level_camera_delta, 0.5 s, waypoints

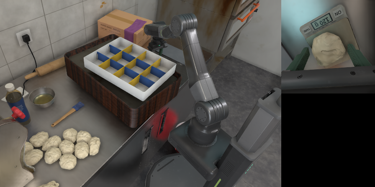R 177 927 1338, 0 100 0, -80 0 -60, 85. Base. Camera 1766, 6 69 72, 100 -8 0

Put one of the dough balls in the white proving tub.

R500507500500500500468 B500500500
